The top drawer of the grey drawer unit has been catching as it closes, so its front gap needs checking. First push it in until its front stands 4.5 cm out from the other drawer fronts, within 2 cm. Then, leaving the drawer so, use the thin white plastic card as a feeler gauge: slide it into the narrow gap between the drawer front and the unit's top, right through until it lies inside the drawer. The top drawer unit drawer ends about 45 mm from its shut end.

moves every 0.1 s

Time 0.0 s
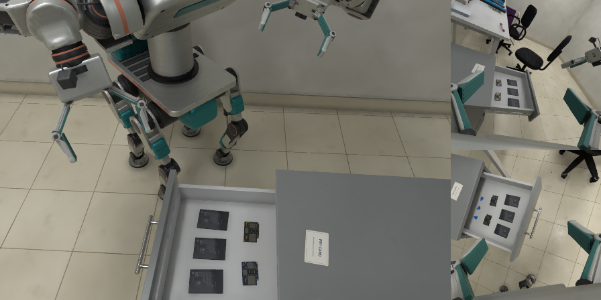C547 R442640383527590466411510456144e345588433 L540620453463529412408472529144e614648559

R500500500500500500460
R501504497499500500460
R502509493498501499460
R504518487497501499500
R506526482495502498460
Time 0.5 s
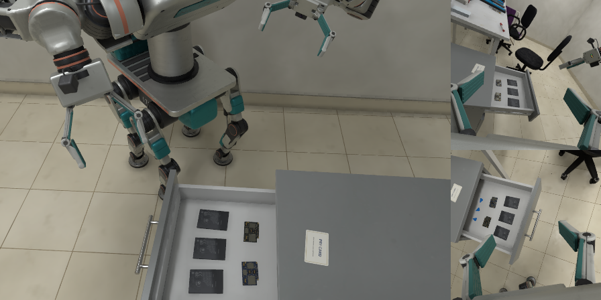C547 R443642381527589464411510456106e346589432 L540620453463529412408472529144e614648559

R508536476493502498460
R510544472491502498460
R511551469489500497460
R512555470487498497460
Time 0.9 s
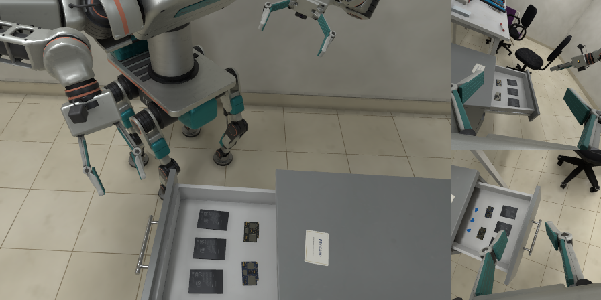C547 R446654373528586457410508457076e347595426 L539620453463529412408473529144e614648559

R512557475485493497470
R512557481483489497500
R510553488483485497500
R509546496485482496500
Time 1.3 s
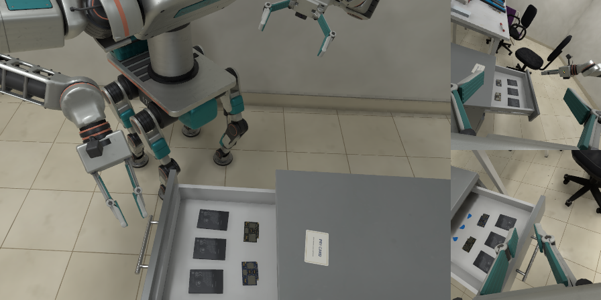C547 R450676364536575445415502447034e349601421 L540620453463529412408473529144e614648559

R507538501487480496500
R504531505488479496500
R502525507490479496500
R501521509491478496500e491506510
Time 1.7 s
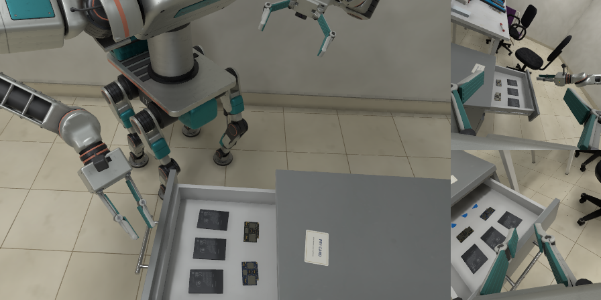C547 R452687364551566444428497431034e348602422 L539620453463529412408473529144e614648559

R500517509493477496500
R498514508495477496500
R496511507497477496500
R494509507499477497500
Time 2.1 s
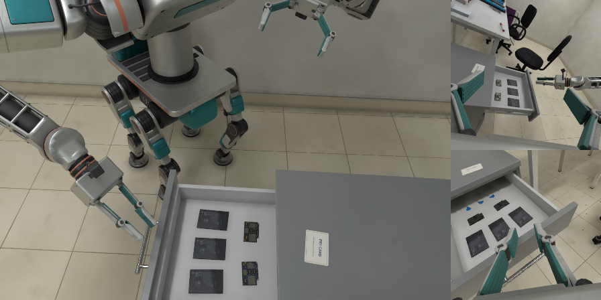C547 R452693367569558457451494413034e345605426 L540620453463529412408472529144e614648559

R491507506501477499500
R489505505503477502500
R486502505506479506500e506489493
R485501506507482512500
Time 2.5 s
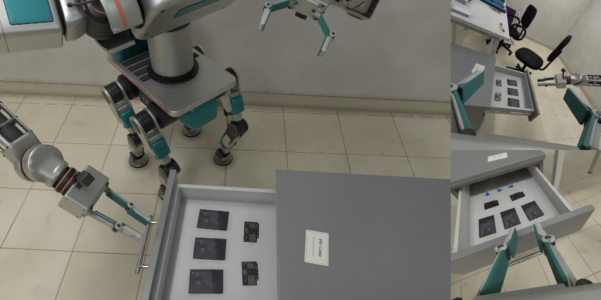C547 R449695369577560479476496403034e345606426 L539620453463529412408473529144e614648559

R483500507507486517500
R484499509506490520500
R489505509504493519500
R497515508503495516500
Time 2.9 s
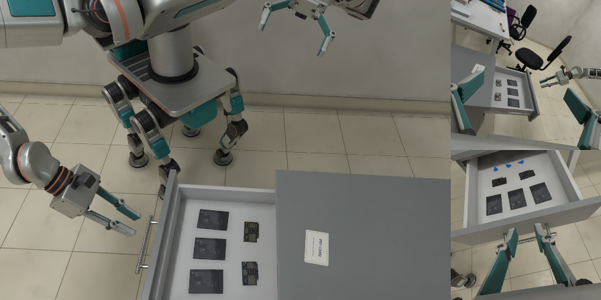C547 R443695372565576494491500400034e349597423 L539620453463529412408473529144e614648559

R506526505501496511500
R513533502501498506500
R516533500
R514528499
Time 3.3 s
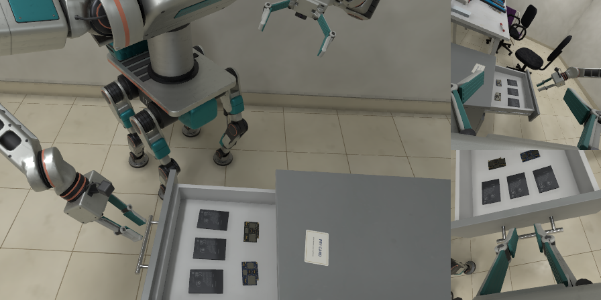C547 R446705373557582497494501400034e353602416 L539620453463529412408473529144e614648559

R509518499
R504509500
hold
hold
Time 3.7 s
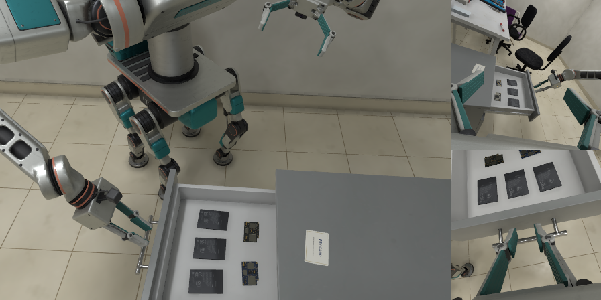C547 R449709373557582497494500400034e354607414 L539620453463529412408473529144e614648559

hold
R501500500
R506500499
R513500499
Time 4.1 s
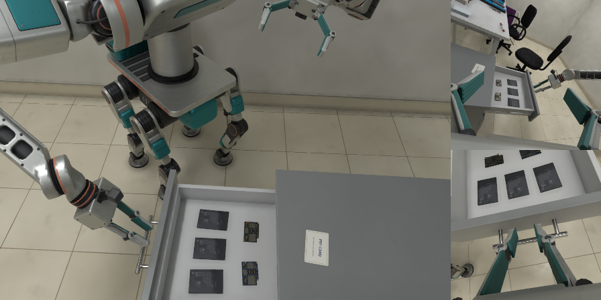C547 R450709373557582497494500400034e355607414 L539620453463529412408473529144e614648559

R520500498
R525500498
R531499498
R538499497
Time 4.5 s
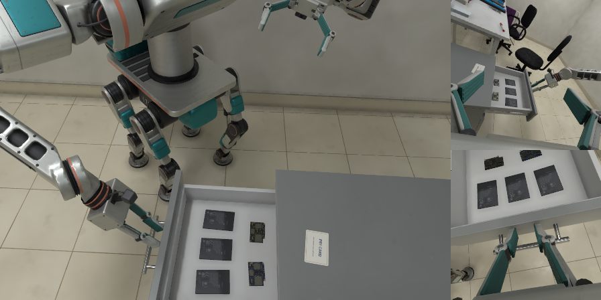C547 R458710372557582497494501400034e356614411 L539620453463529412408473529144e614648559

R544499497
R548499497
R552499497e524549487
R554499497
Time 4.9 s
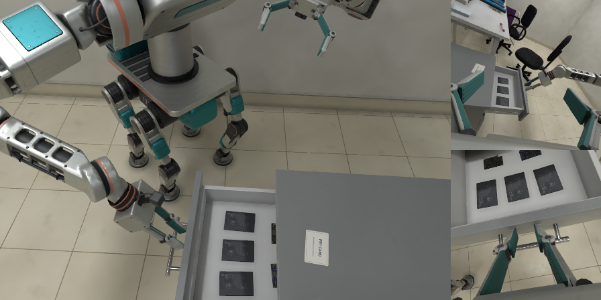C547 R473710371556583497493501400034e361630408 L539620453463529412408473529144e614648559

R555498497
R555498497
R555498497
R554499497
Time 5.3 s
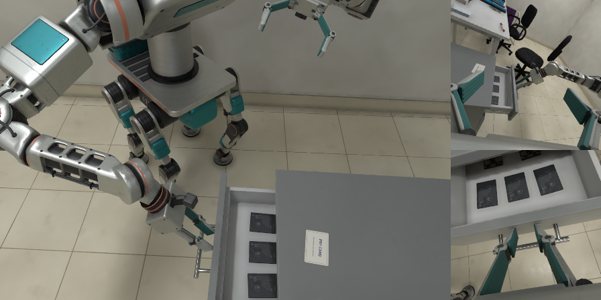C547 R491710370556583497494501400034e374644403 L539620453464529412408473529144e614648560

R551499497
R546499497
R540499498
R535499498
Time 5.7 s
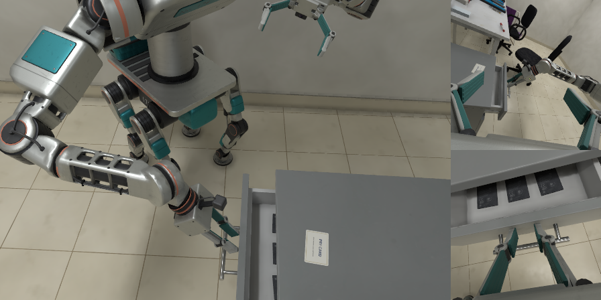C547 R504710370556582497494501400034e388652399 L539620453464529412408473529144e614648560

R529499499
R524499499
R518499499
R513499500
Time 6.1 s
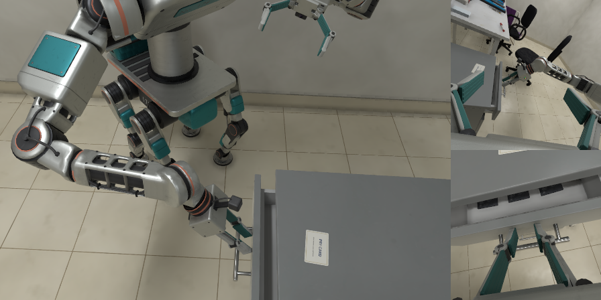C547 R513710369557582497494500400034e396655397 L539620453463529412408473529144e614648560

R508499500
hold
hold
hold
R500492501
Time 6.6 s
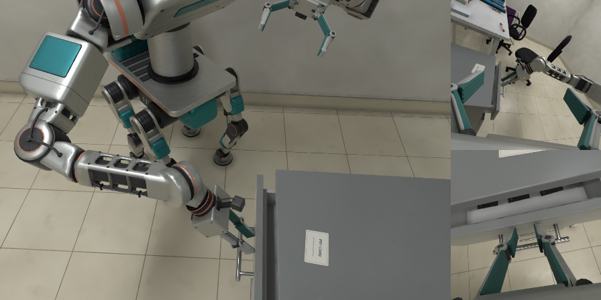C547 R514710369557582497494500400034e397656397 L539620453463529412408473529144e614648560

R499484501
R499473500500501499500
R502467499
R514462496500502500500
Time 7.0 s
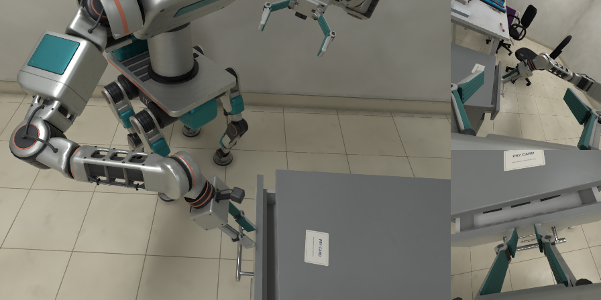C547 R515701369558582496493500400034e396653396 L539620453463529412408473529144e614648560

R529460493500502500500
R544466490500503500500
R553475488500504500500
R558486487500505500500
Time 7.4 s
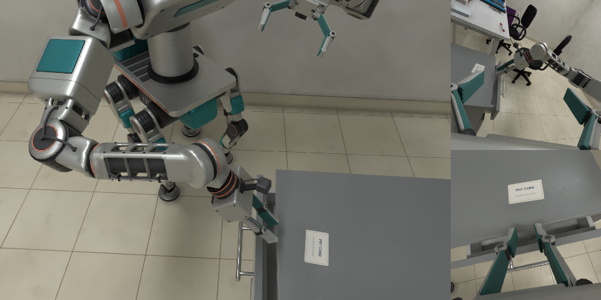C547 R527690366557582495490501401034e409650392 L539620453463529412408473529144e614648560

R557494487499505499500
R551499489499505499500
R543501490499504499500
R532500493499504499500
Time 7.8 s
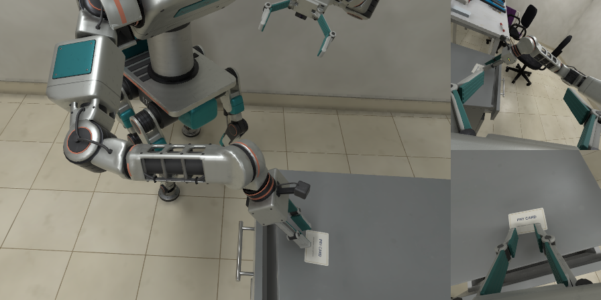C547 R547689362558581491484501401034e428650391 L540620453463529412408473529144e614648560

R523500494
R512501497
R506500498
hold
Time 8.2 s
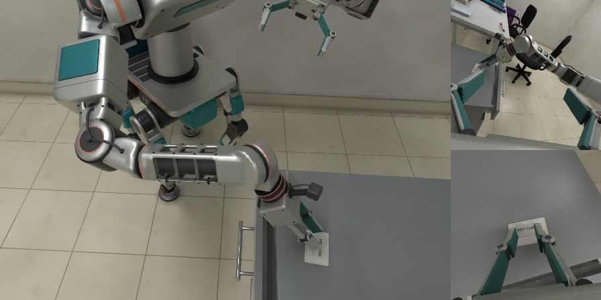C547 R551689361558581490482500402034e434650392 L540620453463529412408473529144e614648560

hold
hold
R504503499
R508507497
R514511497
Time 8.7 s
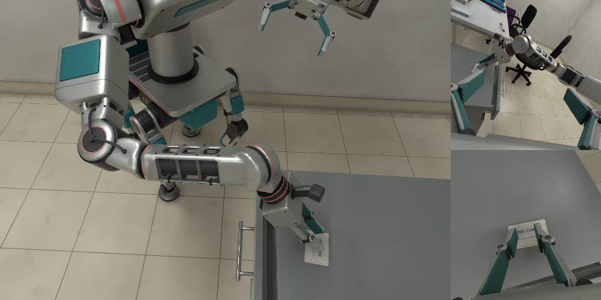C547 R553690360558581490482500402034e435650392 L540620453463529412408473529144e614648560

R515513496
R512513497
R507513498
R503513499
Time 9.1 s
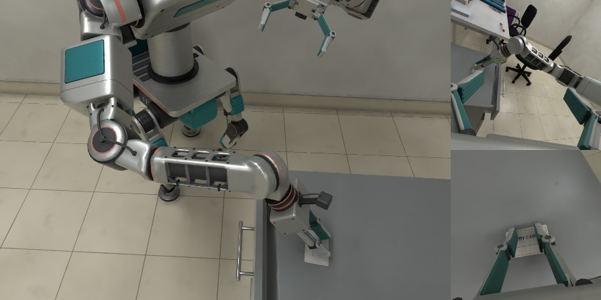C547 R557695360558581490482500402034e440651394 L539620453463529412408473529144e614648559

R500513500
R494509500500499500500
R486509501500498501500
R475509502501496502500
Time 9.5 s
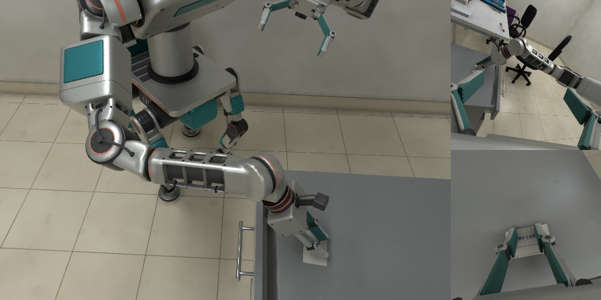C547 R555696360559580490484500401034e438652394 L539620453463529412408472529144e614648560

R467508503501495502500
R462509503501494502500
R461509503501493503500
R463509503501494503500
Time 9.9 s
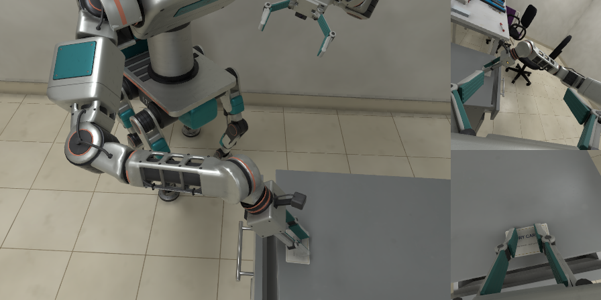C547 R543695361559580494491499400034e427653393 L539620453463529412408472529144e614648560

R467509503501495503500
R475509502
R482509502
R489509501
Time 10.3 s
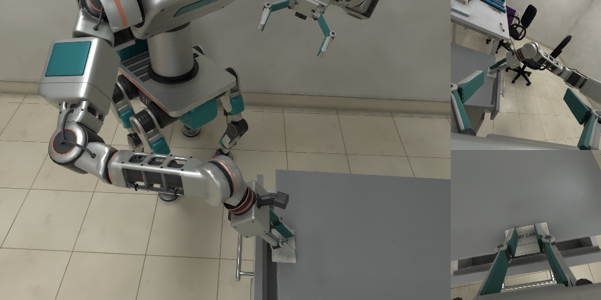C547 R536696361559580496494500400034e419653392 L539620453463529412408472529144e614648560

hold
hold
hold
R497501500
R497494501501500502500
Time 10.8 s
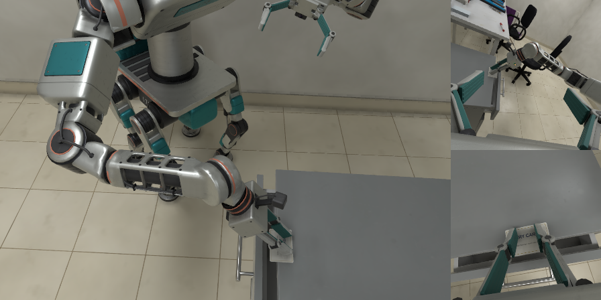C547 R535696361558581496494500400034e418652392 L539620453463529412408472529144e614648560

R495489501503502500500
R494484501506504497500
R489485500511507494500
R485492501515509493500
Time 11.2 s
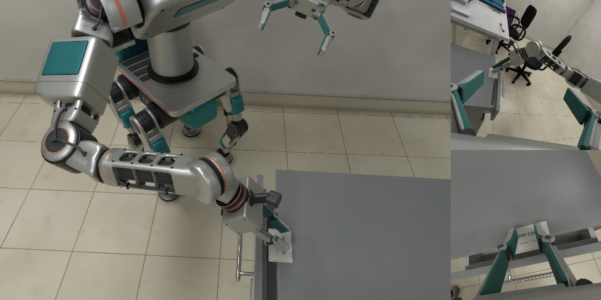C547 R532691361561579500489509401034e415651392 L539620453463529412408473529144e614648559

R483496501517510491500
R483496502518511490500
R482495502518511490500
R482496502518511490500
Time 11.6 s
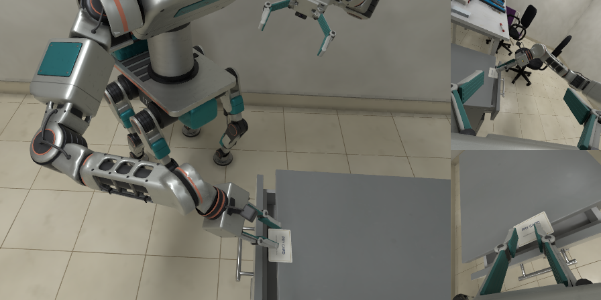C547 R526689362570571507478531407034e407655394 L539620453463529412408473529144e614648560

R482496501518511490500
R483496501518511490500
R483496501518511490500
R484498502518511490500
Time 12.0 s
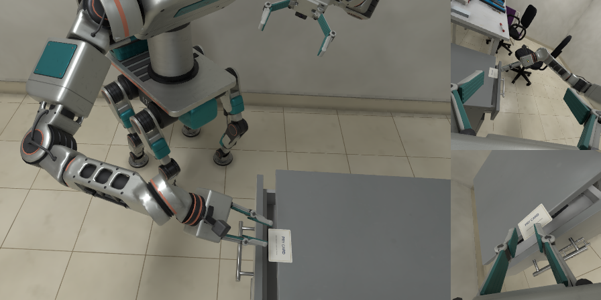C547 R520687362579560511471553420034e399659398 L539620453463529412408473529144e614648560

R486501501518512490500
R488503501518512490500
R491505501518511489500
R492506501518511489500
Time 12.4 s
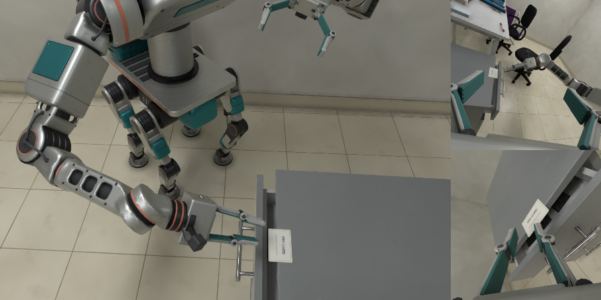C547 R516688362587548511469572438034e392664404 L539620453463529412408473529144e614648560

R493508500518511489500
R493508500518512490500e492524522
R493508500518511490500
R493508501518511490500
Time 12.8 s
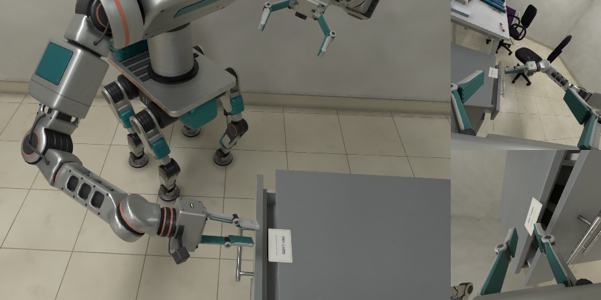C547 R514690362593535508471587459034e389672411 L540620453463529412408473529144e614648559

R494508500518511490500
R495509500518512490500
R499511499518512490500
R504513499517512490500
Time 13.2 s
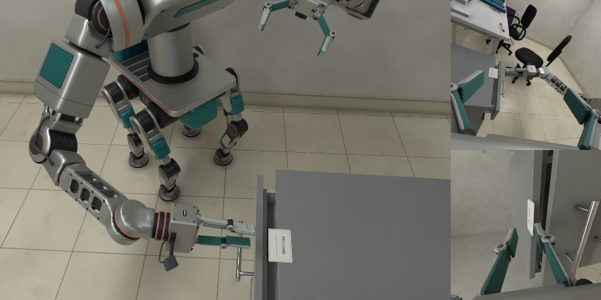C547 R512693362597523501478596483034e388679419 L539620453463529412408473529144e614648559

R509514499516510491500
R513514499514509492500
R518511498510506494500
R522508498505504497500
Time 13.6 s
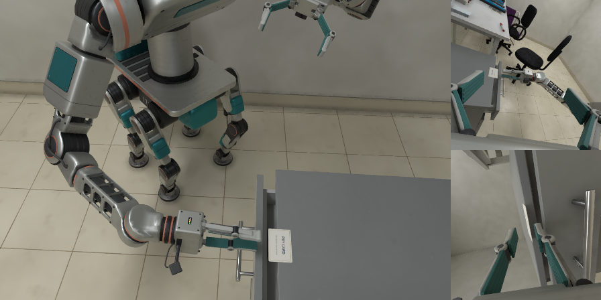C547 R517698362599514495486599500034e392686425 L539620453463529412408473529144e614648559

R525504498
R525504499
R521503499
R515503499
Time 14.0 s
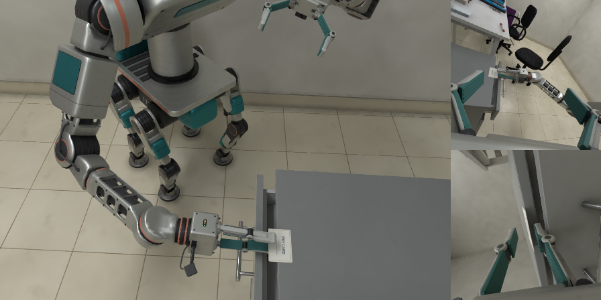C547 R525699361599514494486599501034e399688424 L539620453463529412408473529144e614648559

R508501499
hold
R501500500
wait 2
R500500500500500500466
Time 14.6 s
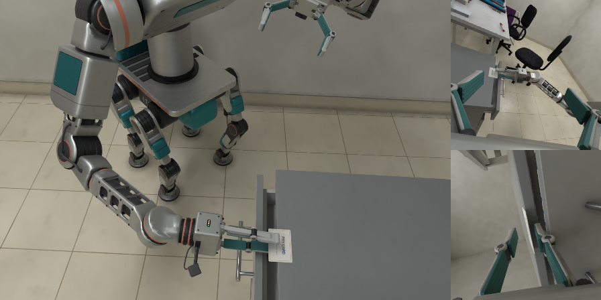C547 R527699361599514494486599501034e401688424 L540620453463529412408473529144e614648559

hold
hold
hold
hold
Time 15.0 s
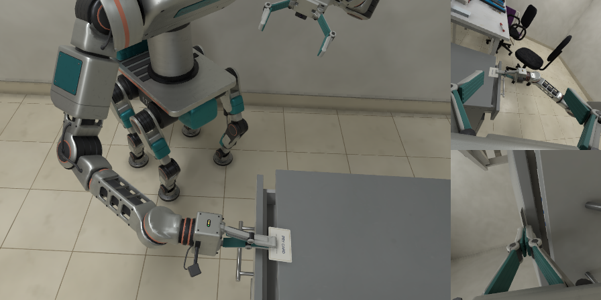C547 R527699361599514494486599501000e401688424 L539620453463529412408473529144e614648559

hold
R498498500500500501500
R494494501500500504500
R488488501501500509500
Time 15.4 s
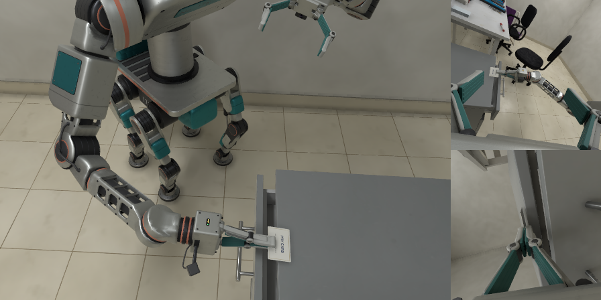C547 R526698361598516493484599501000e400687423 L539620453463529412408472529144e614648559

R482483502501500513500
R480481501501500517500e469463473
R483486502501500520500
R488491501502500523500
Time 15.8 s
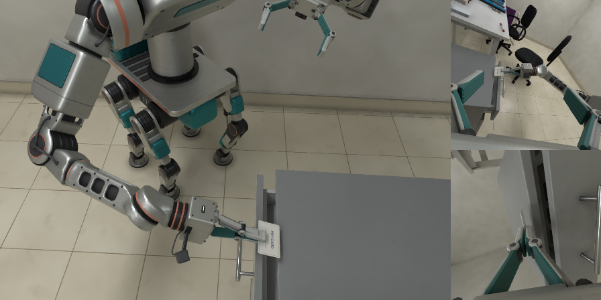C547 R520693362594533493467594502000e390676415 L539620453463529412408473529144e614648559

R492496500502500524500
R494499500502500525500
R495501500502500525500
R495501500502500523500
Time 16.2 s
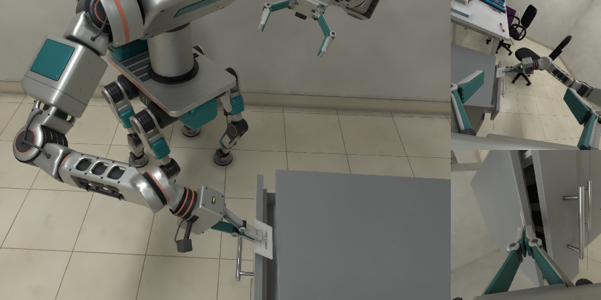C547 R518692362579561494439579504000e390663404 L539620453463529412408473529144e614648559

R496500499502500520500
R496500500501500517500
R498499500501500513500
R498500500500500508500
